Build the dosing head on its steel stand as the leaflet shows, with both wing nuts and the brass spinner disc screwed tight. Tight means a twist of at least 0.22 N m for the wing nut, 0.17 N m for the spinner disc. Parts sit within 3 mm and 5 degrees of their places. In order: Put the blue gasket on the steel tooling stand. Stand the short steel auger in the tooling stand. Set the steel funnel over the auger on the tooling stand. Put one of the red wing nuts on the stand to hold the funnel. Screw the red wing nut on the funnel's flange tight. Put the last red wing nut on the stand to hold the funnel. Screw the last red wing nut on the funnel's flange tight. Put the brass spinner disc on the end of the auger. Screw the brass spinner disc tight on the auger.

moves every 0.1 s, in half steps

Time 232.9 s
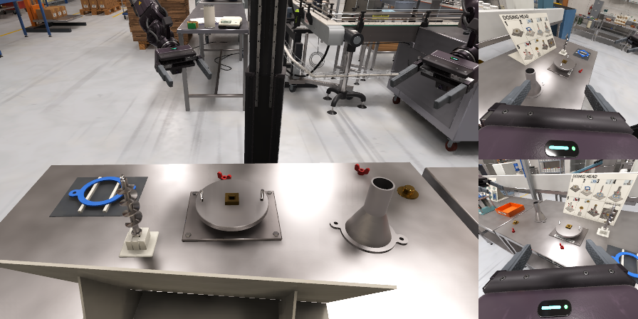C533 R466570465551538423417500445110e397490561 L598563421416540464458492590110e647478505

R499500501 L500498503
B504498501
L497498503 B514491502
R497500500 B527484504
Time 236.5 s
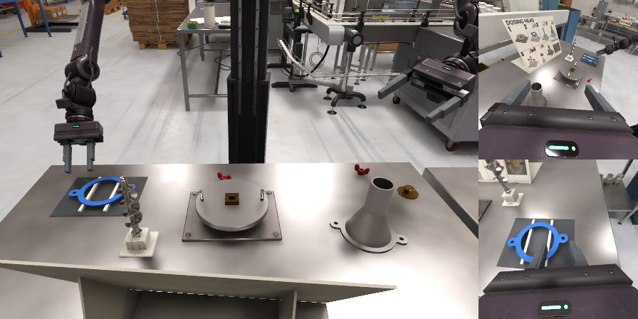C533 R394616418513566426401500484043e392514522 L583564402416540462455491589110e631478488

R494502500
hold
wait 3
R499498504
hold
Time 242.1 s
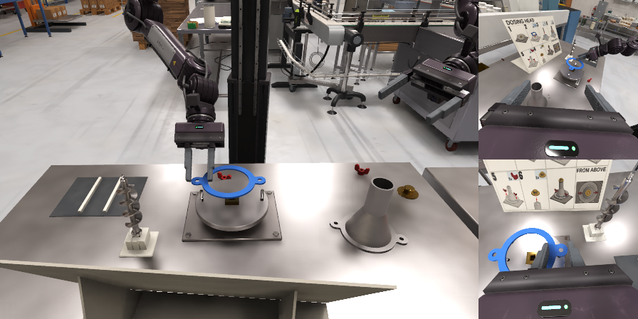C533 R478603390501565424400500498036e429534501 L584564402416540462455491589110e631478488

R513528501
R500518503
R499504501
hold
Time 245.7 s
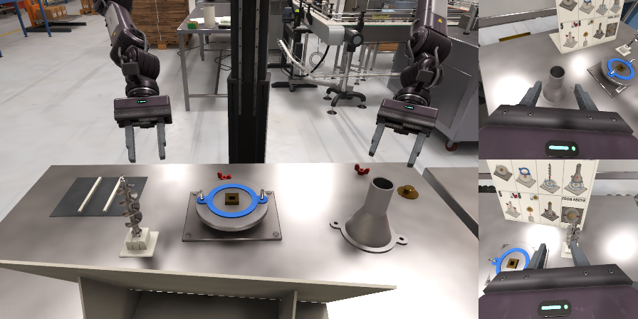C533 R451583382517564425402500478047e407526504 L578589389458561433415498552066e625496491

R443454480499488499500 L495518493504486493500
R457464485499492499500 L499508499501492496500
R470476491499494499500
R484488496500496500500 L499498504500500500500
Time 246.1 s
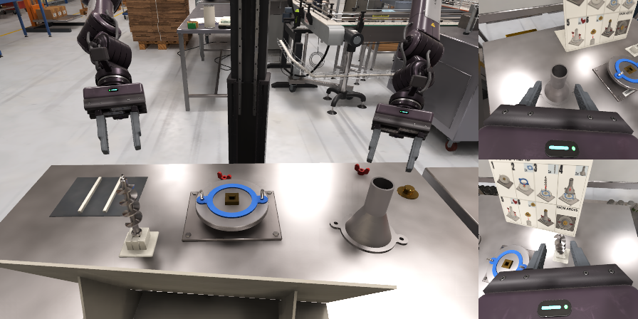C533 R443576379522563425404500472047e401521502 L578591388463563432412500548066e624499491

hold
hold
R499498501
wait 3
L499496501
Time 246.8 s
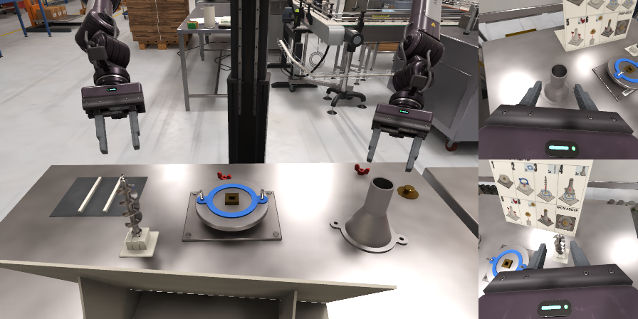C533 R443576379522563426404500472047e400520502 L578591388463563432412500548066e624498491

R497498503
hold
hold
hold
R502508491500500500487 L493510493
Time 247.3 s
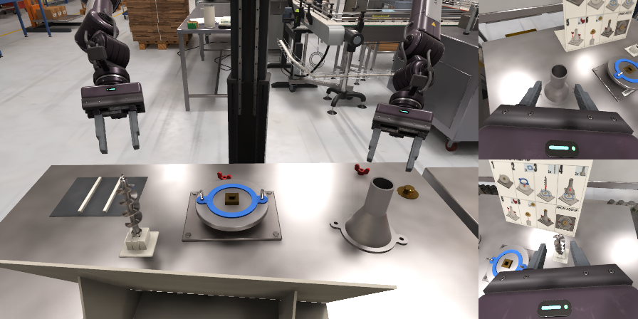C533 R442576379522563426404500472047e400520502 L578591388463563432412500548066e624498491

R506516479 L487522482
R509524467499500499500 L477532468
R510530463 L476538461
R509528467 L476536464
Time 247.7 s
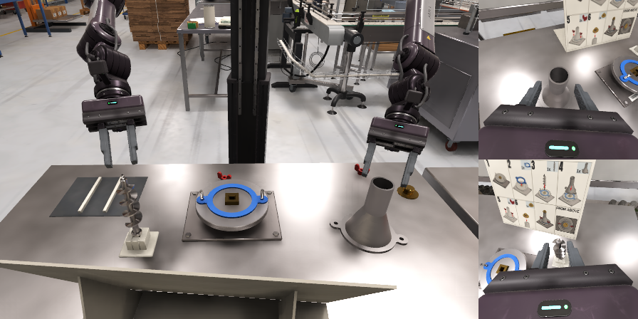C533 R444581372522563426404501472034e405522495 L574598381462563432412500548066e617508487

R506520476 L480528471
R504514484 L485518481
R504510490 L490510491
L496504496
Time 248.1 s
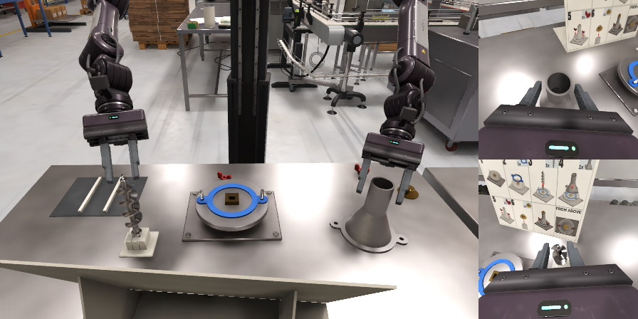C533 R446586367522563425404500472034e409523491 L571603376463563432412500548066e612513483

hold
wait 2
R499500501500500500466 L499498501500500500460
L499498501500500500460
R500498503 L500498503500500500460
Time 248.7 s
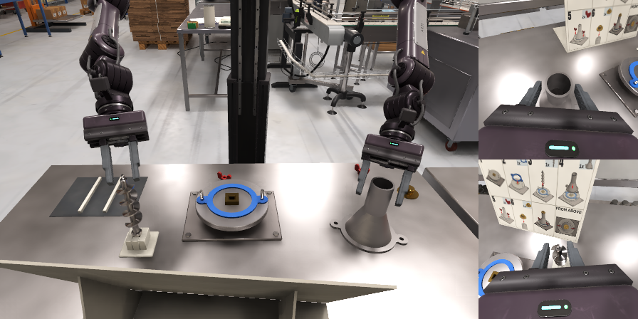C533 R446586367522563425404500472034e410523490 L570603375462563432412500548063e611513482

L500498503500498500460
L500496503499498499460
L497496503499500499490
L499498501500500500490
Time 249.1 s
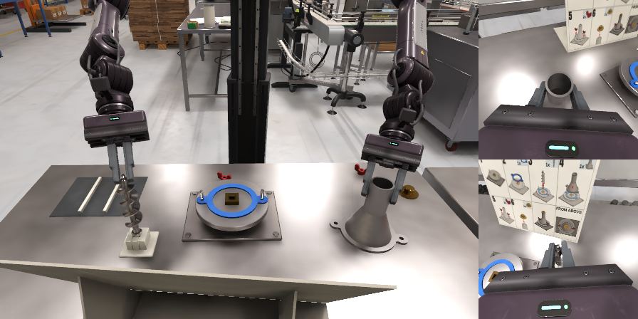C533 R446586367522563425404500472012e410523490 L571603376463563431412500547045e611513483

L499498501500500500490
R497490503 L497488503
R497478503 L499474501
R499462501e497500503 L500454500
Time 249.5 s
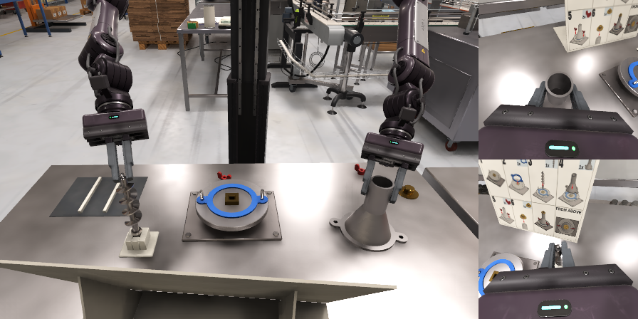C533 R446584367522563426404500472012e409523491 L571602376463563432412500547045e612512483

R500454503 L500440503
R499446504 L497440506
R496440504 L499452504
R497446503 L499470501
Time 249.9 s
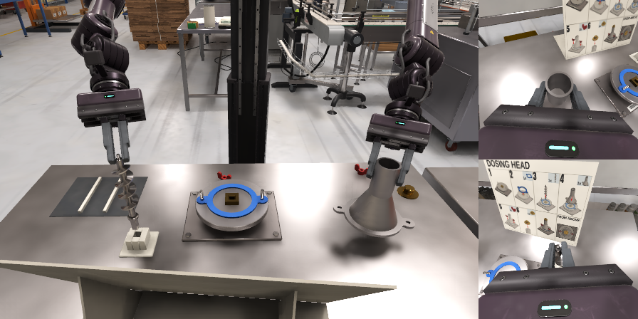C533 R446573367522563426404500472012e406521492 L571591376463563432412500547045e618506485

R499460501
R497474500
R499488501
L499494504
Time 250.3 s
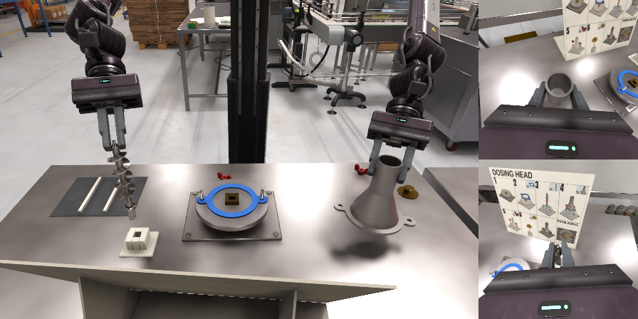C533 R446568367522563426404500472012e404520492 L571590375463563432412500547045e618506484

hold
hold
hold
R515496511 L489486517499496499500
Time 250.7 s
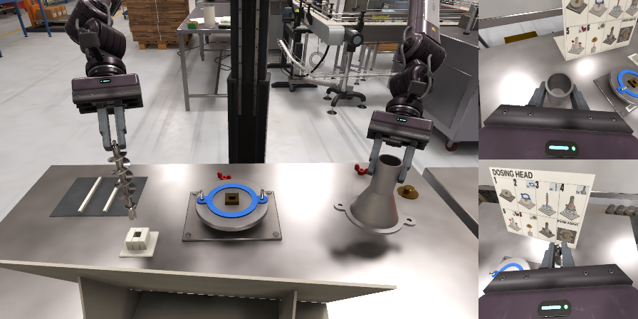C533 R446568367522563426404500472012e404520492 L571589376464563431412500547045e618505485

R535492521 L482476535499492499500
R557490533 L472464554499488501500e516486533
R572488539 L467456565499484501500e518480536
R584488545 L462452577499482501500
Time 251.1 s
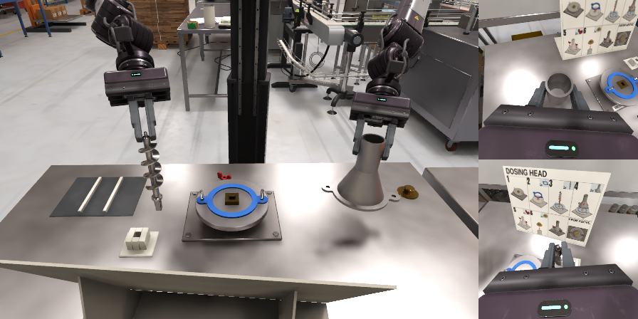C533 R460566374522563426404500472012e406523494 L564582388472563428407501537045e622501492

R585486543 L459448577499480501500
R588488543499500499500e531520504 L456450577499480501500
R588488543e534520504 L456450577499480501500
R590488544 L459454574499482501500
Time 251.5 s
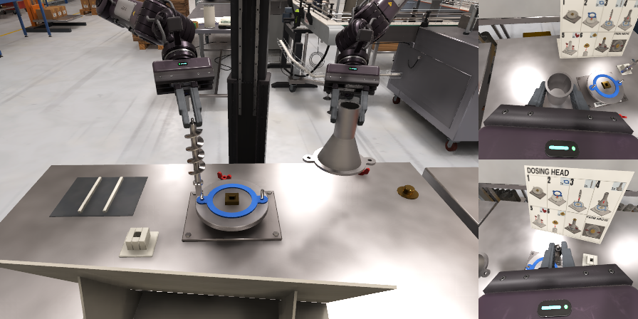C533 R480564383522563425404500472012e412527496 L556571405483563424403500522045e626495498

R587490545 L463460567499484501500
R574508538 L472470551499486501500
R554530528 L482478535500492500500
R528538517 L489488517500496500500
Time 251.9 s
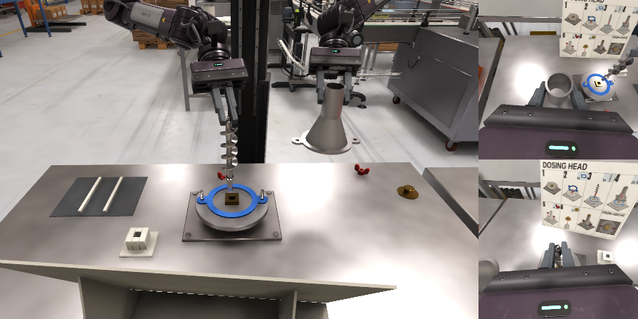C533 R495568390522563425404500472012e418529494 L551566414490563423401500514045e624498503

R509534508
R499518504
R497502503
hold
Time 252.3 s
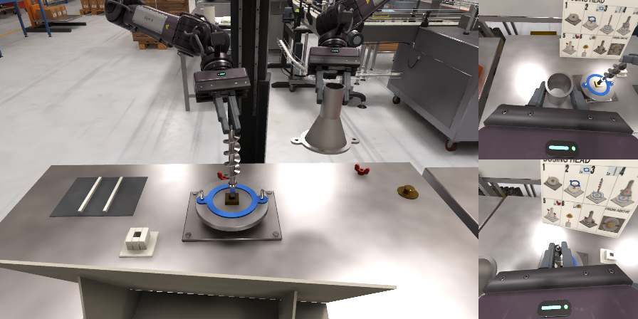C533 R496572390522563425404500472012e419529494 L551566414490563423401500513045e624499503

hold
hold
R497498503 L497496503
L494496503
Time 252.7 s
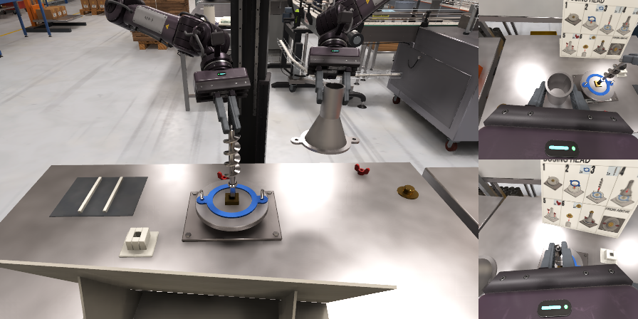C533 R496572390522563425404500472012e419529494 L551566414490563423401500513045e624499503

hold
hold
hold
R497504503
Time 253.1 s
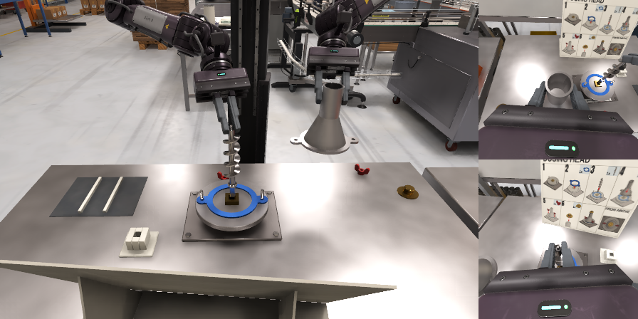C533 R496572390522563425404500472012e418529494 L550566414490563423401500513045e624500503

R496514504
R497522506
R499526504
R499524504
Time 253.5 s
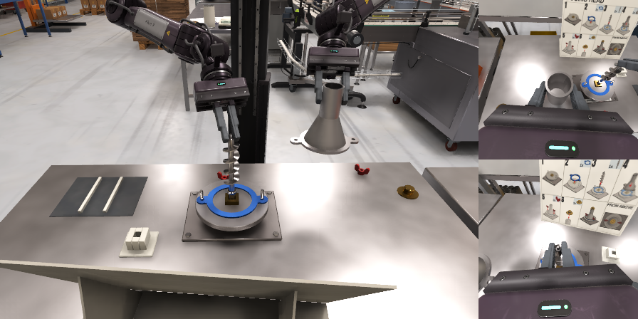C533 R495578390522563425404500472012e419529494 L550566414490563423401500513045e624500503

R497518503e511506502
hold
hold
hold
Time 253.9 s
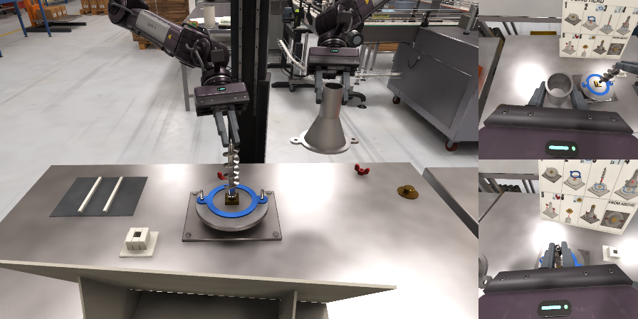C533 R495580390522563425404500472012e420530495 L550566414490563423401500513045e624500503

hold
R499498501500500500522
hold
hold
hold
